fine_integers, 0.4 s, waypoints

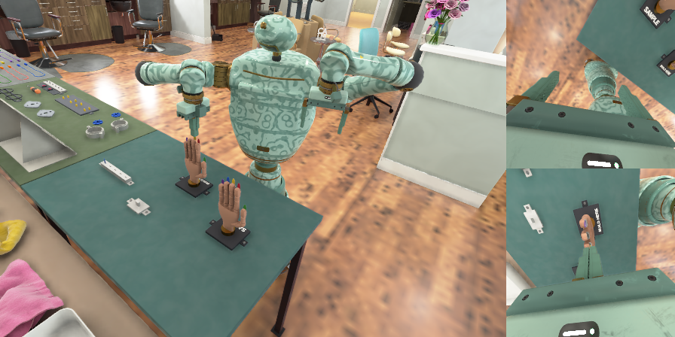R 428 -207 250, 0 -1 -100, -93 38 -1, 0. L 391 223 343, 0 1 -100, 0 -100 -1, 110. Base. Camera 1256 188 749, -80 -16 -58, -25 97 7
42796,-20732,24984,17479,-26059,189,1,39059,22281,34256,-31353,5,19,11000,0,0,0

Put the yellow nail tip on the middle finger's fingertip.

43041,-20773,24060,17476,-26069,189,1,39060,22266,34259,-31351,6,17,11000,-5,3,0
